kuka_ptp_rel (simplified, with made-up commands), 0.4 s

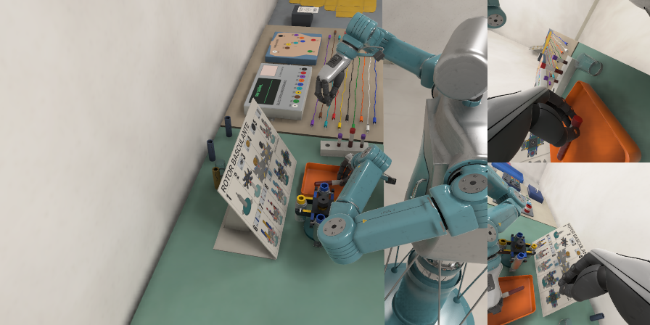R joints 90 50 -48 127 87 -86 32, 424 -139 302, 1 7 -100, 73 68 6, 0, tips 15 42 124, 24 51 126, 6 51 125. L joints 72 16 -93 126 27 -73 24, 348 -68 44, 37 6 -93, -16 99 0, 10, tips 15 -34 124, 24 -61 126, 6 -56 125. Torso joints 269. Base. Camera 376 916 1020, 22 -70 -68, -97 -25 -6

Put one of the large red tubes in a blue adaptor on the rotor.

L: PTP_REL {A1 1.82, A2 -0.39, A3 2.26, A4 1.52, A5 3.09, A6 -2.18, A7 -0.05}
L: GRIP(0.0)
